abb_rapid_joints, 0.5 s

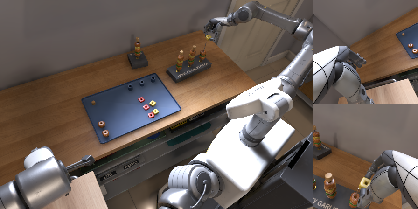R joints 87 110 -87 100 -68 47 -157, 550 -465 197, 7 33 -94, 98 -20 0, 12, tips 16 31 122, 18 70 124, 7 48 71, -11 45 63. L joints 123 128 -86 108 -75 90 -172, 359 504 324, 0 0 -100, -100 0 0, 104, tips 9 10 133, 25 -112 135, 6 -113 135, -11 -113 131. Torso joints 557. Camera 33 485 967, 39 -45 -80, -69 -72 6
T_ROB_R: MoveAbsJ [87.3,110.4,-87.0,100.2,-67.5,47.3,-156.9], vmax, fine, tool0;
T_ROB_R: g_MoveTo 11.6;
T_ROB_R: Set_thumb [16.4,30.9,122.3];
T_ROB_R: Set_index [18.3,69.6,123.7];
T_ROB_R: Set_middle [7.1,48.0,71.4];
T_ROB_R: Set_ring [-10.6,44.7,63.5];
T_ROB_L: MoveAbsJ [123.5,128.4,-86.0,108.5,-74.8,89.7,-172.3], vmax, fine, tool0;
T_ROB_L: g_MoveTo 103.7;
T_ROB_L: Set_thumb [8.8,10.0,133.1];
T_ROB_L: Set_index [24.9,-112.5,134.8];
T_ROB_L: Set_middle [6.5,-112.6,135.3];
T_ROB_L: Set_ring [-11.3,-113.3,131.3];
Set_torso [556.5];

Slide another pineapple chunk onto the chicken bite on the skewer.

T_ROB_R: MoveAbsJ [85.5,110.0,-87.6,102.7,-69.3,44.0,-154.4], vmax, fine, tool0;
T_ROB_R: g_MoveTo 0.0;
T_ROB_R: Set_thumb [16.3,35.3,121.4];
T_ROB_R: Set_index [18.1,65.1,122.0];
T_ROB_R: Set_middle [7.1,47.5,71.9];
T_ROB_R: Set_ring [-10.6,44.2,63.9];
